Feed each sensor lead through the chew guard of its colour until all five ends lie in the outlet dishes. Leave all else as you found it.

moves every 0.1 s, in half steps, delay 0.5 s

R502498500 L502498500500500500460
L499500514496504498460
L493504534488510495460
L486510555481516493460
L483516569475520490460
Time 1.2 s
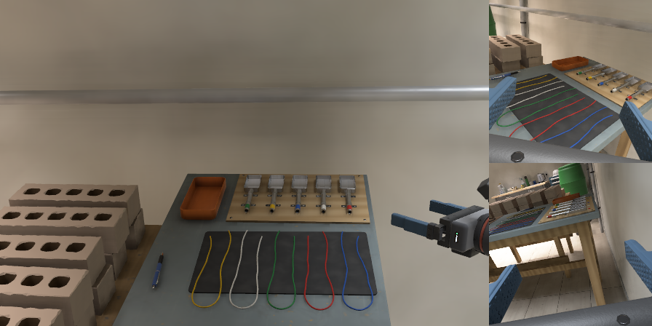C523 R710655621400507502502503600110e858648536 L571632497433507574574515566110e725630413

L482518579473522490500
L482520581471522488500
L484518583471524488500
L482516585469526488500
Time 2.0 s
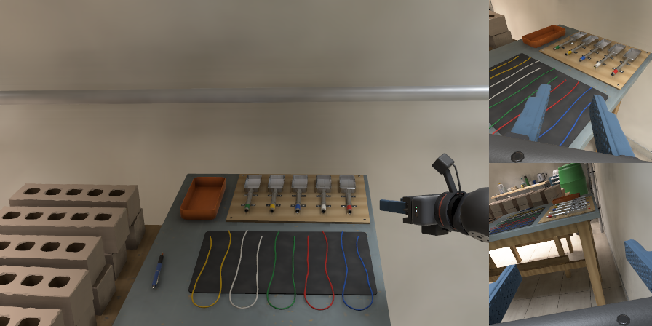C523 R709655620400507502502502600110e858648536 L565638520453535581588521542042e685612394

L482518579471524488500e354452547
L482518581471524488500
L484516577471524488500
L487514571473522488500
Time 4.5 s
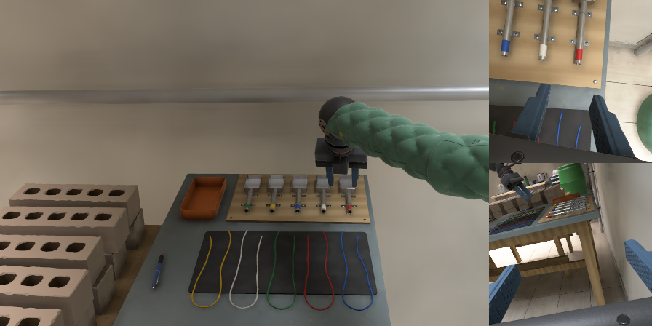C523 R709655621400507502502503600110e858647535 L551653575511588546597500477042e602590438

L495576454472490504500
L496576452471490506500
L497564458476492504500
L498548468482494505500
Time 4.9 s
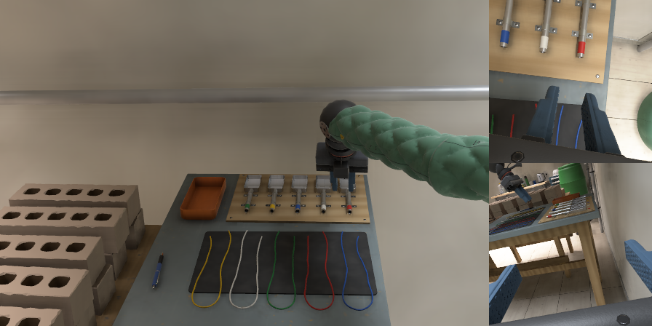C523 R709655621400507502502503600110e858647535 L551659572508591540598500480017e601590438

L499524484490496503500
hold
L502496498
hold
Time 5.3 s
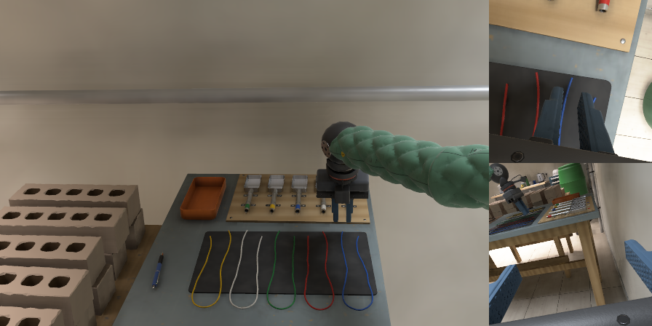C523 R709655621400507502502503600110e858647535 L549675562503597522599500487017e602592440

hold
L502500498
L502502498
L504504500
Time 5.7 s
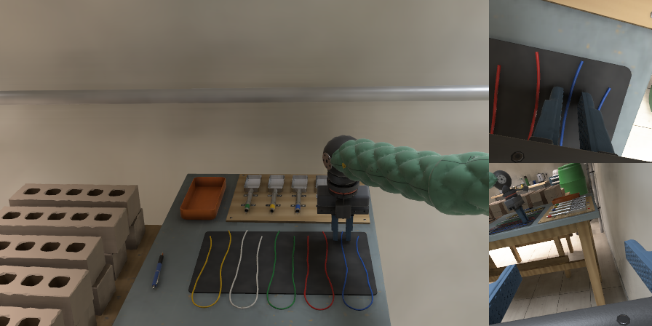C523 R709655621400507502502503600110e858647535 L549680559502599516599500489017e602593441

L504504500
L502506500
L502496500
hold
hold
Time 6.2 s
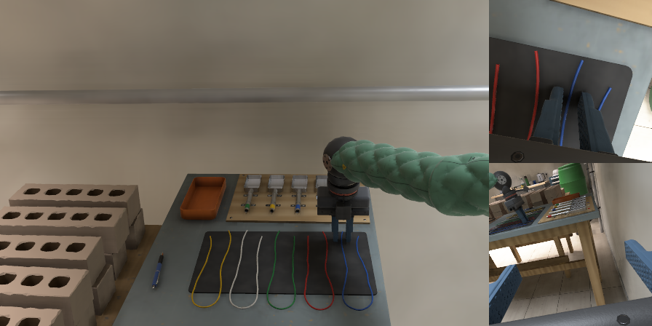C523 R709655621400507502502503600110e858647535 L549681559502599516599500489017e602594441

L502496498
hold
hold
hold
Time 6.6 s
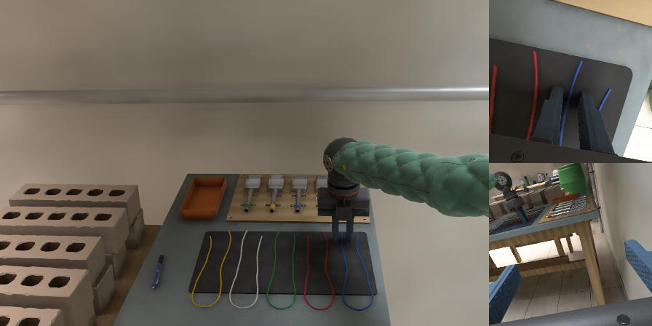C523 R709655621400507502502503600110e858647535 L549681559502599516599500489017e602594442

L502498500498500500497
hold
hold
L502498500502500500497
hold
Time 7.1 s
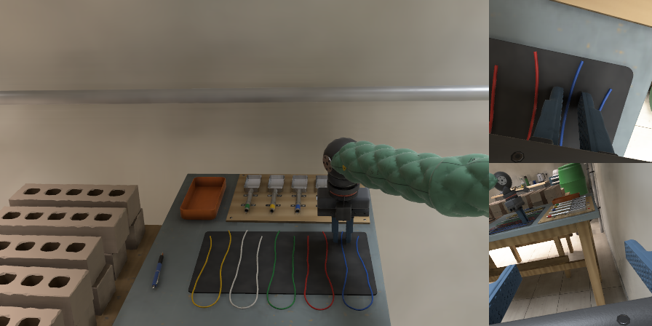C523 R709655621400507502502503600110e858647535 L549681559502599516599500489017e602594441

L502498498500500500497
hold
L502498500500500500497
hold
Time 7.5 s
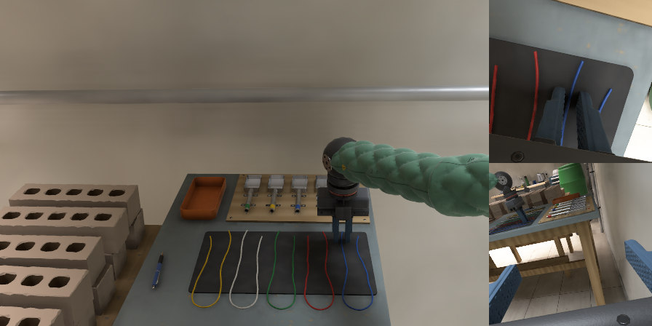C523 R709655621400507502502503600110e858647536 L549681559502599515599500489011e602594442

hold
L504496500
L504482500
L500468504
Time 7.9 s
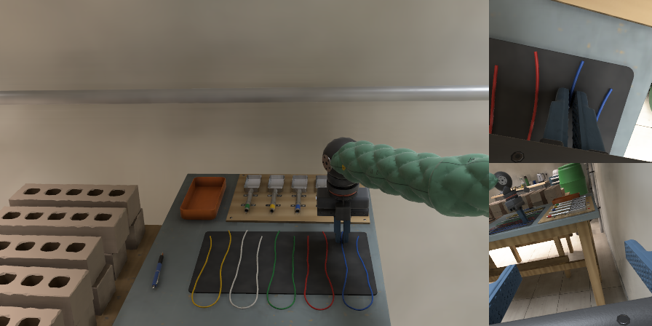C523 R709655621400507502502503600110e858647535 L549681559502599515599500489002e602594442

L483464515500498502500
L466472528500496500500
L445486542500492500500
L430496549500490500500
L426502553500490500500
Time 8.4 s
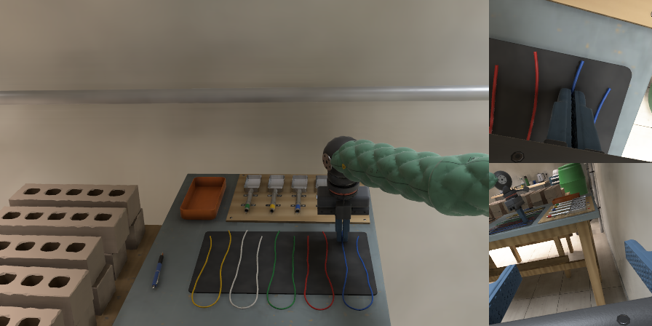C523 R709655621400507502502503600110e858647536 L549680559502599515599500489002e602594442

L428502553500490502500
L448504548500492502500
L469506542500494502500
L487508537
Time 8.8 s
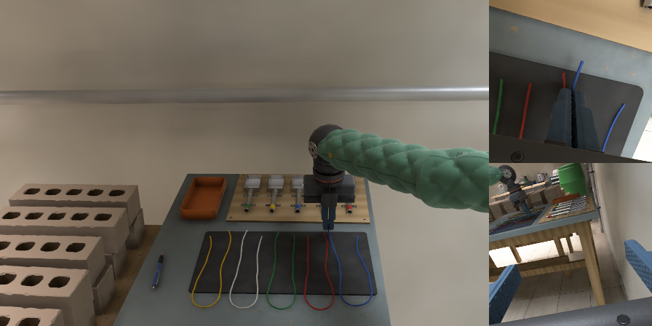C523 R709655621400507502502503600110e858647536 L538676567502599515600499494002e600597452

L496506530
L503502516
L502498504
hold
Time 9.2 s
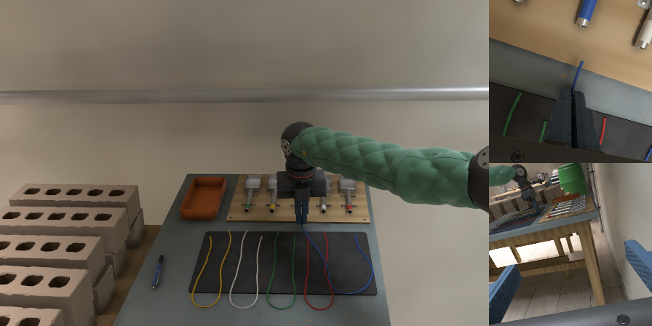C523 R709655621400507502502503600110e858647535 L527678576501599515600499499002e598602465

L502496500
hold
hold
L504496504
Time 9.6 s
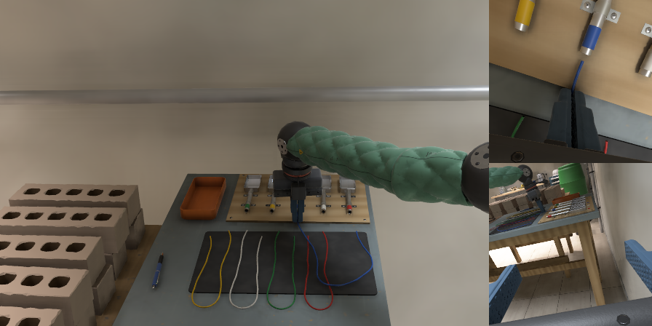C523 R709655621400507502502503600110e858647535 L525679582500599515600500500002e598604472

L503496508e497498514
L505496510
L503494512
L505496518
L504496522
L506496527
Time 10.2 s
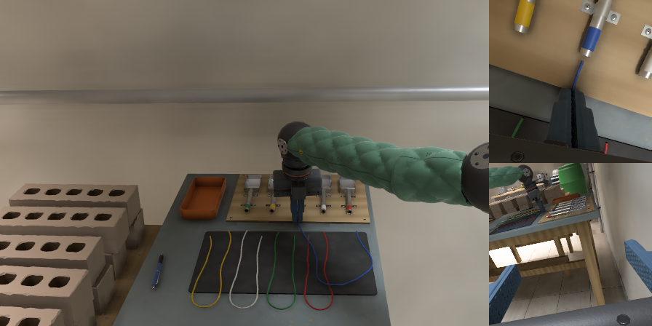C523 R709655621400507502502503600110e858647535 L525679582500599515600500500002e598605473

L506494525500500500518
L505496514
hold
hold
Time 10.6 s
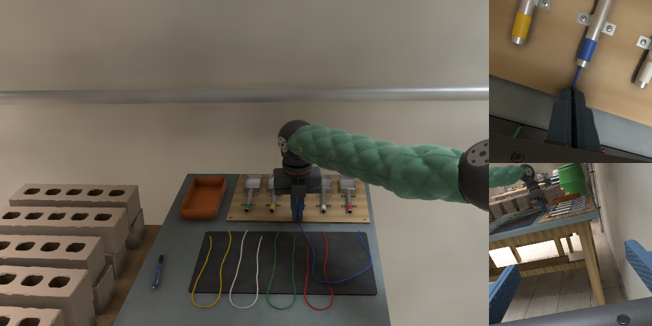C523 R709655621400507502502503600110e858647535 L526679586500599515600500500002e598605476

L502492496502500500528
L503480484510492501500
L506468470518484501500
L507466454520482502500
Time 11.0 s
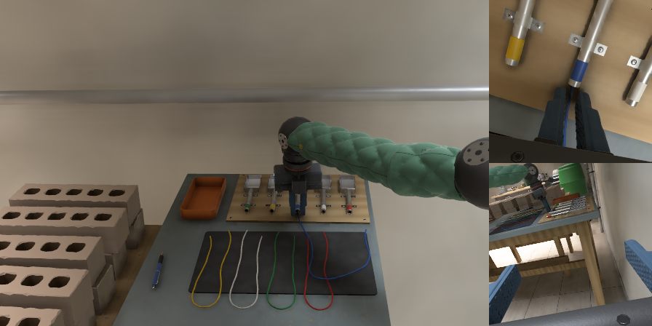C523 R709655621400507502502503600110e858647535 L526679590500599515600500500020e598606479

L508474450518484501500
L505484466510488501500
hold
L502498502
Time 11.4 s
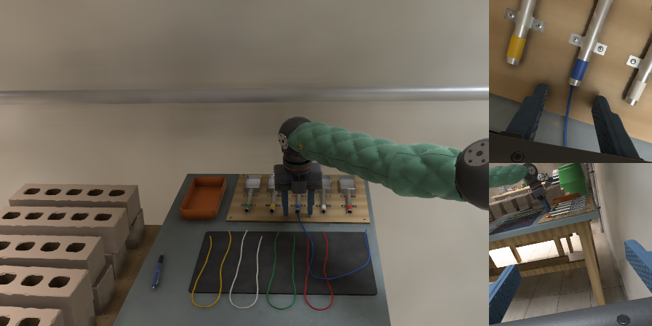C523 R709655621400507502502503600110e858647535 L526678589500598518600500502048e598605477

hold
hold
hold
L504494496
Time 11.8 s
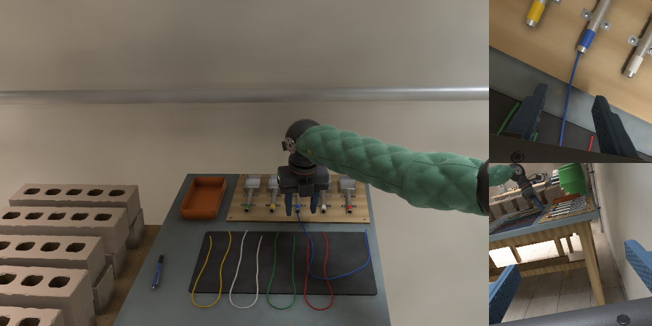C523 R710655620400507502502502600110e858647535 L527673580496596529599500514048e601604462

L504494498
hold
hold
hold
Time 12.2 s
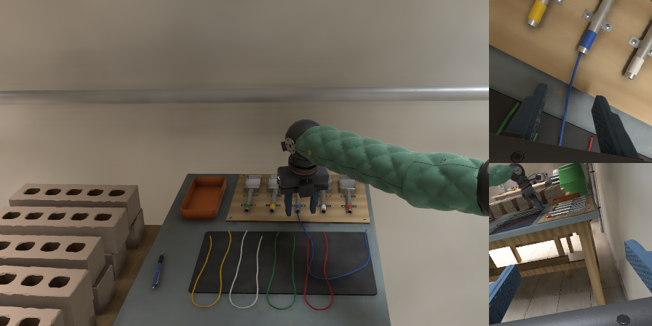C523 R709655621400507502502503600110e858647535 L527674581496596529599500514048e601604462

hold
L506504478494498500468
L511514461488494499500
L512522451484492499500
